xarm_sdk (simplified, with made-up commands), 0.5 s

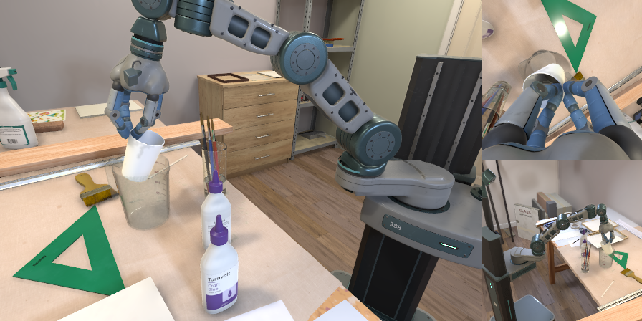R 537 -521 228, 20 -21 -96, -6 -98 20, 3, tips 0 -8 158, 15 0 157, 0 14 157, -11 0 158. Camera 852 8 441, -72 -54 -44, -61 79 2
arm.set_servo_cartesian([536.8, -521.3, 228.0, 168.0, -11.9, -1.0])
arm.set_gripper_position(17)
arm.move_thumb(0.0, -8.1, 158.2)
arm.move_index(14.6, 0.0, 156.7)
arm.move_middle(0.0, 14.1, 156.9)
arm.move_ring(-11.5, 0.0, 157.9)

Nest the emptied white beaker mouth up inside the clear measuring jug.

arm.set_servo_cartesian([545.8, -528.4, 164.8, 171.6, -8.1, -1.6])
arm.set_gripper_position(0)
arm.move_thumb(0.0, 3.8, 151.4)
arm.move_index(-0.2, 0.0, 148.8)
arm.move_middle(0.0, 0.5, 150.1)
arm.move_ring(5.2, 0.0, 148.3)
